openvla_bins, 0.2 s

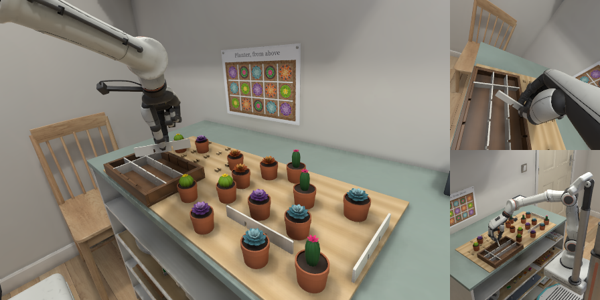R -199 -22 790, 11 91 41, -21 -38 90, 0, tips 21 57 176, 33 78 178, 9 78 178, -14 60 79, -31 59 72. Base. Camera 375, -10 -92 -39

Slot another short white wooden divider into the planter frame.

115 129 128 128 101 118 0 128 128 128 128 128 128 128 128 128 128 128 128 128 128 128 128 128 128
